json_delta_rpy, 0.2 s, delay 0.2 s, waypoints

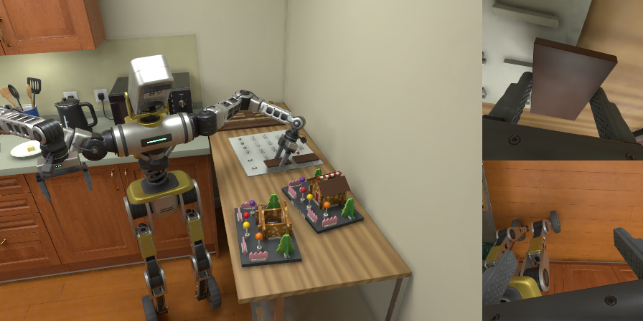R 288 -319 302, 0 0 -100, 0 -100 0, 110. L 77 567 60, -4 -44 -90, 98 -18 4, 65. Base. Camera 1316 -168 914, -79 34 -51, 41 91 -3

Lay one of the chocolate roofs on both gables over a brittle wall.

{"right": {"position": {"x": -0.2, "y": -0.2, "z": -0.5}}, "left": {"position": {"x": 82.1, "y": -55.1, "z": 29.5}, "rotation": {"roll": -2.3, "pitch": -9.3, "yaw": -1.7}, "grip": 0.56}, "base": {"forward": -0.4, "left": 0.0, "turn_left": 0.0}}
